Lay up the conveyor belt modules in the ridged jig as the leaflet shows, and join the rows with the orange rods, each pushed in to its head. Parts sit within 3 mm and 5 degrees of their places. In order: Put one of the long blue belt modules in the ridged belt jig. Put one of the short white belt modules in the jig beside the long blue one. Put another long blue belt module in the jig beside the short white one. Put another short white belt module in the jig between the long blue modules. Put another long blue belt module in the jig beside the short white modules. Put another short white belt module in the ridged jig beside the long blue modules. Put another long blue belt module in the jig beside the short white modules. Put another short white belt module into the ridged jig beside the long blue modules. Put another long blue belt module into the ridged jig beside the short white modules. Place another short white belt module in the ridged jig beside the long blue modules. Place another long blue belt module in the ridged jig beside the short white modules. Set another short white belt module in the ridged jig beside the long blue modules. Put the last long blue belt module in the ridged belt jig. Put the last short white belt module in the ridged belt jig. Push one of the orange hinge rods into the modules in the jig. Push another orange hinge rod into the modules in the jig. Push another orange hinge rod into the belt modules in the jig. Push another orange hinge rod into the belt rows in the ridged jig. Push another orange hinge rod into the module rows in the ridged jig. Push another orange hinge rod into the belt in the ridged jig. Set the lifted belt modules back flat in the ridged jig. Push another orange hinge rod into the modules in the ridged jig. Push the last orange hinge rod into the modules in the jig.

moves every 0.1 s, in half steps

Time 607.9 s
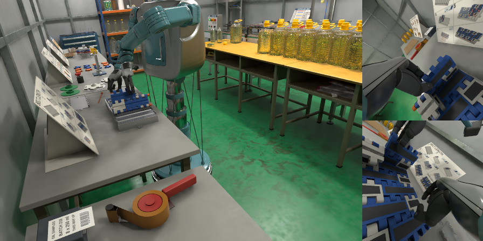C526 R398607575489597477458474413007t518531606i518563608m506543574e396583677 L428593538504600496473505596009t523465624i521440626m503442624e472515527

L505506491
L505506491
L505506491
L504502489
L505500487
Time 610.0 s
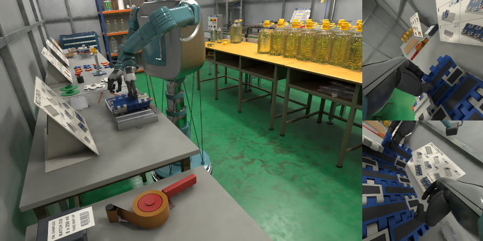C526 R398607575489597477458474413007t518531606i518563608m506543574e396583677 L432597529504600496473505596009t523465624i521440626m503442624e478516523

L502504495499500498500
L501504493
L501506493
L503508492498500501500
L505510491497500499500
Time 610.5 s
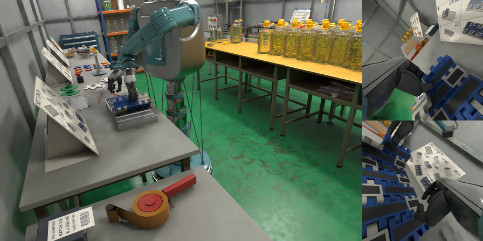C526 R398607575489597477458474413007t518531606i518563608m506543574e396583677 L433599528505600495473506596009t523465624i521440626m503442624e478517523

L502510490497500499500
L501510493497500499500
L502512495
L504514494497500499500e496500502
L504514494
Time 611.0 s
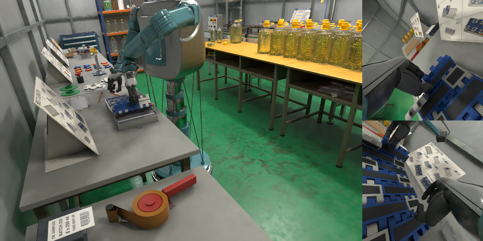C526 R398607575489597477458474413007t518531606i518563608m506543574e396583677 L434602525506600493474508596009t523465624i521440626m503442624e478519524

L500512496498500501500
L501512497498500501500
L501512497496500500500
L501512497
L500510500
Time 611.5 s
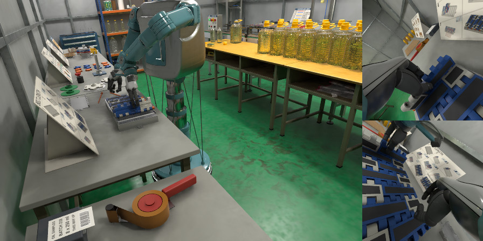C526 R398607575489597477458474413007t518531606i518563608m506543574e396583677 L434606524507599491474511596009t523465624i521440626m503442624e477521524

L500508500
L500506500497500499500
L500504500
L498502501
hold
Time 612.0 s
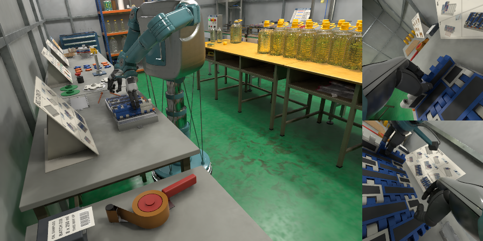C526 R398607575489597477458474413007t518531606i518563608m506543574e396583677 L434608524507599489474512596009t523465624i521440626m503442624e476523525

L501500502t500469485
hold
hold
hold
hold
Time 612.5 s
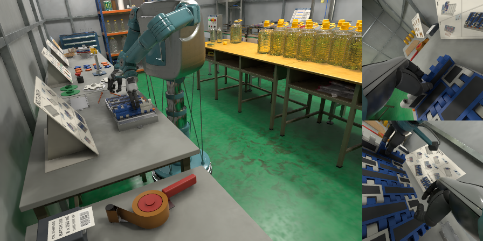C526 R398607575489597477458474413007t518531606i518563608m506543574e396583677 L434608524507599489474512596009t524465624i521440626m503442624e476523525

L500500500t499484494i500513495m500503498
Lt499500500i500501500m500501500
Lt500501500i500499500m500499500
Lt500501500i499498500m500498500
Lt500501500i500498500m500497500
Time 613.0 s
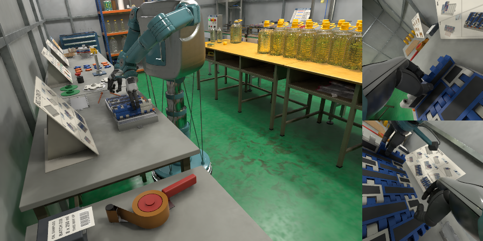C526 R398607575489597477458474413007t518531606i518563608m506543574e396583677 L434608524507599489474512596013t524468624i521438626m503441625e476523525

Lt500502500i500498500m500497500
L500500500t496508499i500492499m500492500
Lt494511500i500490499m500489501
Lt493509500i500492499m501491501
hold
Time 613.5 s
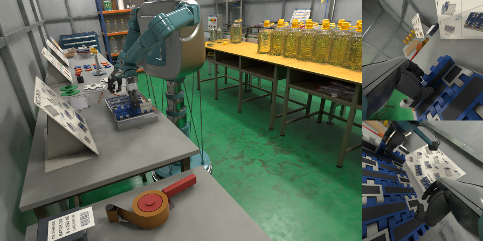C526 R398607575489597477458474413007t518531606i518563608m506543574e396583677 L434608524507599489474512596033t519477624i521428625m503429625e476523525

Lt497501500
Lt498500500
hold
Li500501500
L500496500
L500488500
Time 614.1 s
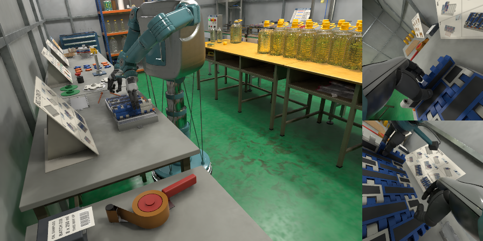C526 R398607575489597477458474413007t518531606i518563608m506543574e396583677 L434607524507599489474512596035t515478624i521428625m504428625e476522525

L498476501
L499466503
L498460505
L499458503e505468496
L498464501
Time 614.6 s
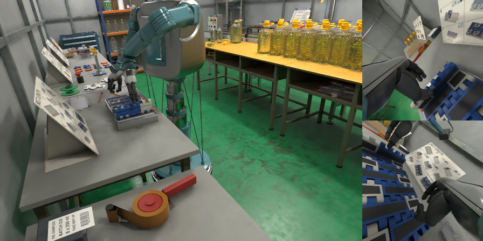C526 R398607575489597477458474413007t518531606i518563608m506543574e396583677 L434598525507599489474512596035t515478624i521428625m504428625e477517524

L499474503
L499484503
hold
hold
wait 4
L500502500
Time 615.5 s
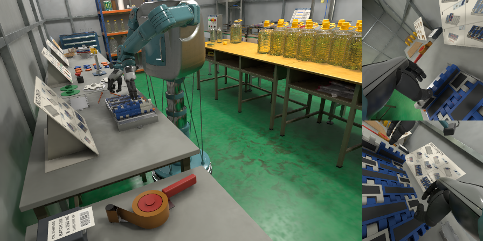C526 R398607575489597477458474413007t518531606i518563608m506543574e396583677 L434595525507599489474512596035t515478624i521428625m504428625e478515524

hold
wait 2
Lt500501501i500498501m500501500
Lt499508501i499490502m500509494
Lt499520501i497478501m501524477
Lt500528499i495474499m501525462
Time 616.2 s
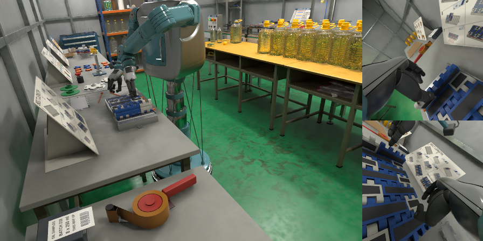C526 R398607575489597477458474413007t518531606i518563608m506543574e396583677 L434595525507599489474512596047t515491626i520413627m506445611e477515524

Lt500526497i497478497m500516462
Li496485496m501507472
Li498493498m500502486
Lm501501494
Lm500500497
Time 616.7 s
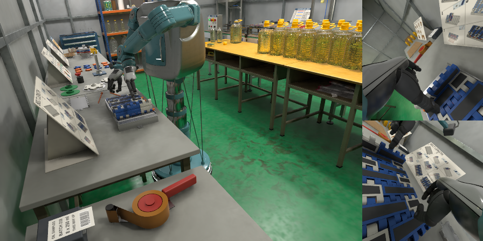C526 R398607575489597477458474413007t518531606i518563608m506543574e396583677 L434595525507599489474512596072t515512623i516394624m506456575e477515524

hold
hold
L499498498504514494500
L498496496506528489500
L499494498504534485500
L499496498504536485500
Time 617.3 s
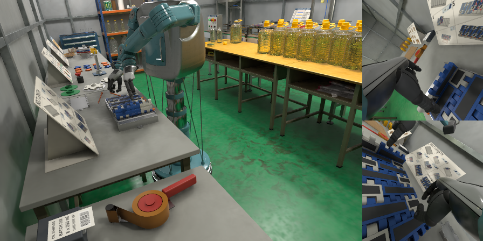C526 R398607575489597477458474413007t518531606i518563608m506543574e396583677 L434595525513599491490511599072t515512623i516394624m506456574e479513523

L499496498504534485500
L499496498504534485500e503482501
L499498498502534484500
L497498499500534485500
L498502501500534485500e507506497
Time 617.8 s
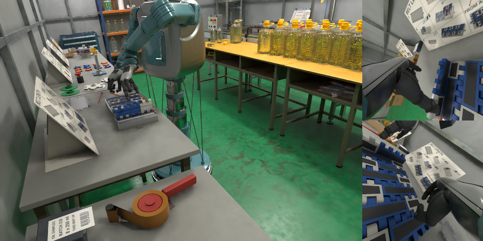C526 R398607575489597477458474413007t518531606i518563608m506543574e396583677 L434594524524596487524507597072t515512623i516394624m506456574e480509523

L498502501498536486500
L500504500496536486500e511510495
L500504500495534485500e513516494
L501506502495534485500
L499506503494534485500e507514497
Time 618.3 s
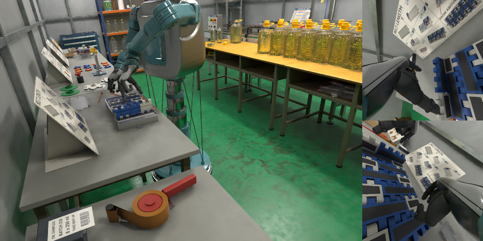C526 R398607575489597477458474413007t518531606i518563608m506543574e396582677 L434595524531592475554504584072t515512623i516394624m506456574e483511522

L499506503494534485500e511518495
L501506502493534488500
L501504502491534489500e515510494
L502504504491534489500e517512493
L502506504491534489500e519520494
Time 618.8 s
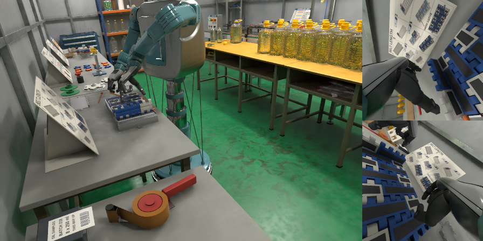C526 R398607575489597477458474413007t518531606i518563608m506543574e396583677 L434595524532586460576502565072t515512623i516394624m506456574e486515520

L501506502489534490500e519518494
L501506502490530491500e519516494
L501508502492524492500e516522497
L500504500494514496500
hold
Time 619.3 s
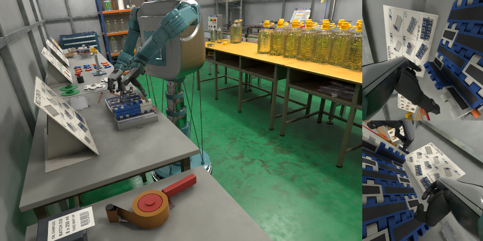C526 R398607575489597477458474413007t518531606i518563608m506543574e396583677 L434597524526579444591500541072t515512623i516394624m506456574e490520519

hold
hold
hold
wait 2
Le517528499
Le538556497
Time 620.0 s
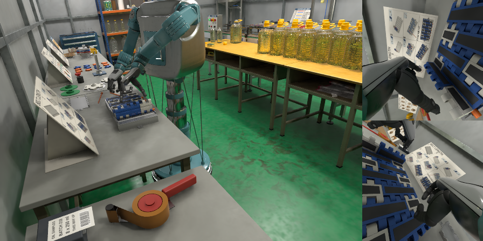C526 R398607575489597477458474413007t518531606i518563608m506543574e396583677 L434597524525579444591500541072t515512623i516394624m506456574e492522519

Le544568501
L500500500e542568506
Le539566509
L500500500500500500500e535566515
Le534564518
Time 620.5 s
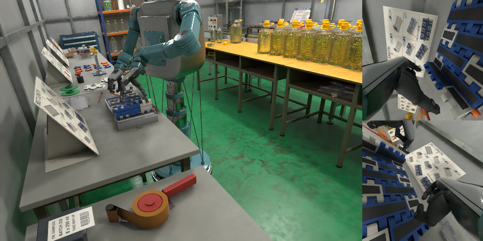C526 R398607575489597477458474413007t518531606i518563608m506543574e396583677 L434597524526579445591499541072t515512623i516394624m506456574e502539521

Le529562522
Le527562527
Le525564533
Le522562536
Le519562540
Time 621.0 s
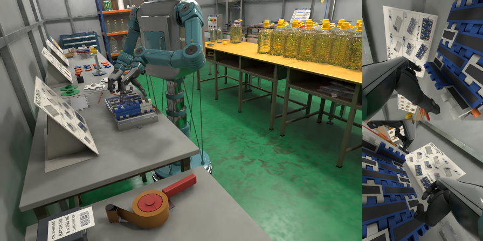C526 R398607575489597477458474413007t518531606i518563608m506543574e396583677 L434597524526579445591499541072t515512623i516394624m506456574e509556528

Le517560545
Le513562551
Le511560556
Le507560560
Le503558566
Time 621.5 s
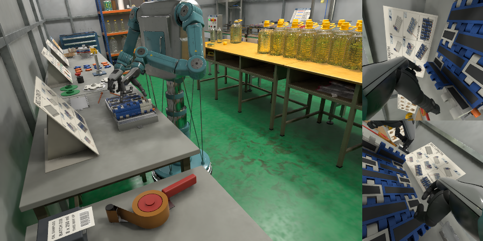C526 R398607575489597477458474413007t518531606i518563608m506543574e396583677 L434597524526579445591499541072t515512623i516394624m506456574e512572542

Le499552568
L500500500e498532546
hold
hold
hold
hold
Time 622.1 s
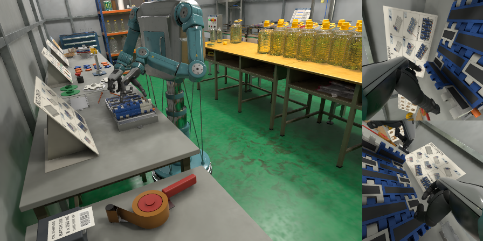C526 R398607575489597477458474413007t518531606i518563608m506543574e396583677 L434597524526579444591500541072t515512623i516394624m506456574e512579552

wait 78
L500502500
L500506500
L501510502
L501512502
L499512503
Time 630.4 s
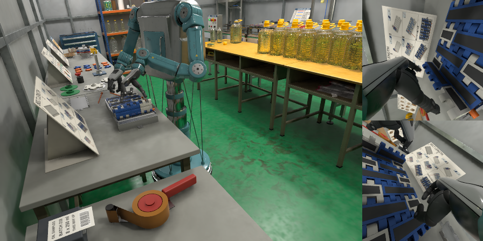C526 R398607575489597477458474413007t518531606i518563608m506543574e396583677 L434599524526579444591500541072t515512623i516394624m506456574e513580552

L498512501
L498512501
L501510502
L501510502501500502500
L500510500
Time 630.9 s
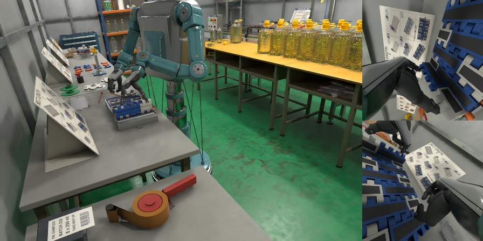C526 R398607575489597477458474413007t518531606i518563608m506543574e396583677 L434602525525579444591500541072t515512623i516394624m506456574e513580553

L500508500
L498508501
L498508501
L501508502
L501508502t501500500
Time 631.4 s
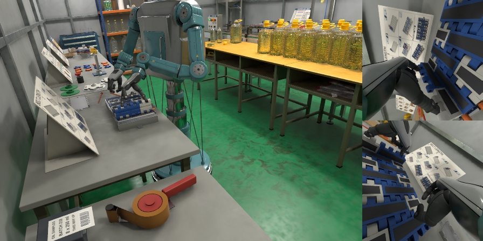C526 R398607575489597477458474413007t518531606i518563608m506543574e396583677 L433604525525579444591500541072t514512622i515394624m506456574e514581554

L500506500
L500506500
hold
Lt501499500
L500502500i500502501
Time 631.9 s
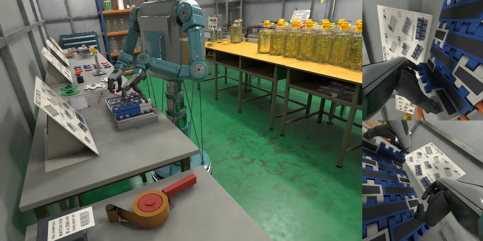C526 R398607575489597477458474413007t518531606i518563608m506543574e396583677 L433605525525579444591500541073t515513622i515393623m506456574e514581554

hold
Lt501498500i500503501
Lt501497500
Lt501496501
Lt500495501
